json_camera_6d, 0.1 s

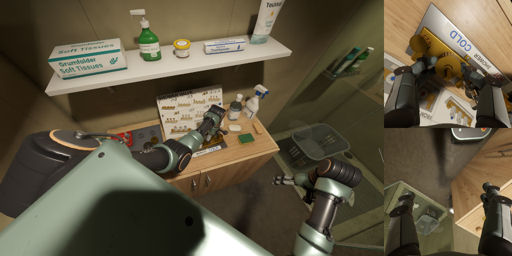R 435 268 604, 0 59 81, -85 -43 31, 126, tips 0 -75 146, 12 74 147, -12 74 147. L 125 64 881, 0 58 81, -59 66 -47, 40, tips 0 30 145, 12 -28 146, -12 -26 146. Base. Head 32 54. Camera 1661, 0 -59 -81
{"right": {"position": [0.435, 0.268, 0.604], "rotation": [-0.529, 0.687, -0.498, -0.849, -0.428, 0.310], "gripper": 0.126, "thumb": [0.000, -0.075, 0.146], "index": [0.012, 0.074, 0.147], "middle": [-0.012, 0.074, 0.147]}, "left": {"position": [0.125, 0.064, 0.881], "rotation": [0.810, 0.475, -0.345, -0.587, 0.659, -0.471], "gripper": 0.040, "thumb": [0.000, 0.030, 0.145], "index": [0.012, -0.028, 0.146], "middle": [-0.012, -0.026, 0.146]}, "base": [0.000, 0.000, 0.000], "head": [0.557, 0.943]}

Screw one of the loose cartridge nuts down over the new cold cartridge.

{"right": {"position": [0.435, 0.269, 0.604], "rotation": [-0.529, 0.688, -0.497, -0.849, -0.428, 0.310], "gripper": 0.126, "thumb": [0.000, -0.075, 0.146], "index": [0.012, 0.074, 0.147], "middle": [-0.012, 0.074, 0.147]}, "left": {"position": [0.125, 0.064, 0.881], "rotation": [0.603, 0.646, -0.468, -0.798, 0.491, -0.350], "gripper": 0.043, "thumb": [0.000, 0.032, 0.145], "index": [0.012, -0.030, 0.146], "middle": [-0.012, -0.028, 0.146]}, "base": [0.000, 0.000, -0.001], "head": [0.557, 0.943]}
